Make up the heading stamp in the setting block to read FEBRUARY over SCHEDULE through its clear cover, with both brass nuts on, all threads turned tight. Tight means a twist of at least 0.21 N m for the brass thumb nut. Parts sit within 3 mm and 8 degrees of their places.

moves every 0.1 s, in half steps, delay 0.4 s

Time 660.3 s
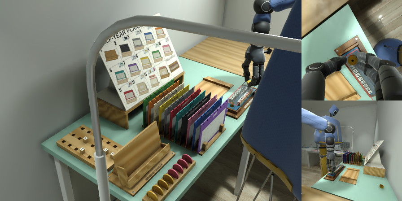C533 R620691588499600500529500404026t500475676i515523678m485524678e719561579

R499494496502416501500e497486501
R497496497500416500500
R498498495500416500500
R499498496502416501500e496494501
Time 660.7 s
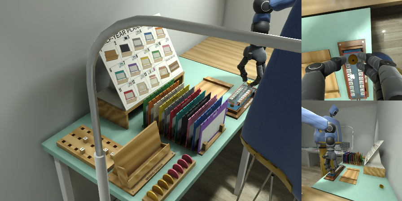C533 R620690588499600500573501432027t500474676i515523678m485524678e718560579

R499496496502416501500
R499496496500416500500
R500496494500416500500e500494500
R500498494500416500500t500503500i500497500m500496500
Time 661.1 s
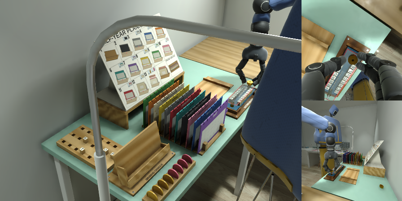C533 R619690588499600500599501490027t500474676i515524678m485524678e716557580

R499500496500416500500t500504500i500496500m500495500e495492502
R501500498500422500500
R499500497502452501500t500504500i500496500m500496500
R499500496500490500500t500502499i500499499m500498499
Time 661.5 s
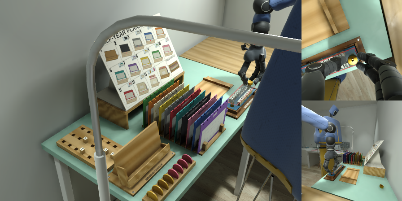C533 R620690588499600500585501553027t500474676i515523678m485524678e716555580

R501498498500534500500t500509497i500494498m500493498
R498498499500570500500t500513495i500491497m500489496e510510497
R498498499500584500500t500514495i500490497m500488496
R498498499500586500500t500515494i500490497m500487495e505510498
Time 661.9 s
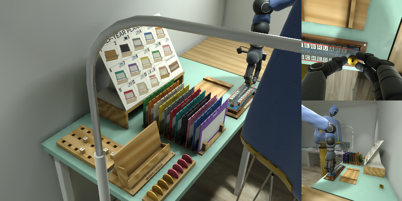C533 R620691587499600500553500585019t500478676i515519678m485520678e715553580

R499498497500586500500t500516493i500489496m500486495
R499496497500584500500t500517493
R498496499500584500500t500518492i500488495m500484494e503510499
R500498500500584500500t500517493i500488496
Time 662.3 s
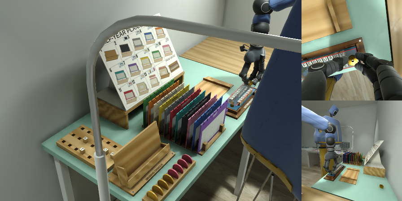C533 R619691588499600500592501540015t500480676i515517677m485518678e715555580

R500498500500584500500
R501496498500584500500
R501496498500586500500e503508499
R501498498500584500500
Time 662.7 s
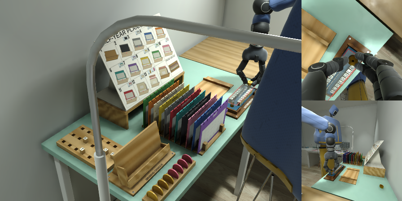C533 R619691588499600500599501484014t500481675i515517677m485518678e716557580

R501496498500584500500t500516493i500489496m500486495
R501496498498578499500t500512495i500492497m500489496e507508498
R501496498500548500500t500504499i500497499m500496499
Rt500499500i500501500m500501500
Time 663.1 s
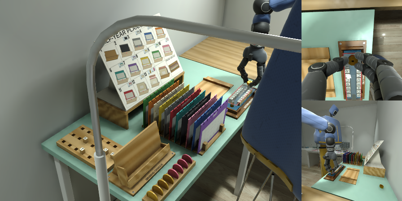C533 R620691588499600500568501427014t500481675i515517677m485518677e717559579

Rt500498500i500502500m500502500
Rt500497500i500503500m500503500
hold
Ri500502500
